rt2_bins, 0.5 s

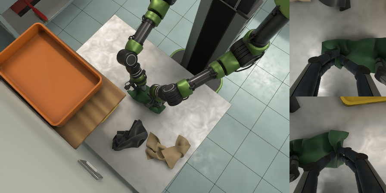R 435 -104 877, 8 0 -100, 0 -100 0, 2, tips 0 -12 146, 12 6 147, -12 7 147. L 434 17 878, 8 0 -100, 0 -100 0, 0, tips 0 8 145, 12 -5 146, -12 -6 147. Base. Camera 729 210 2141, -21 -19 -96, -66 75 0

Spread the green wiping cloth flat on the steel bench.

0 133 128 109 127 137 128 255 128 128 128 128 128 128 128 128 128 133 128 109 134 139 128 255 128 128 128 128 128 128 128 128 128 128 128 128
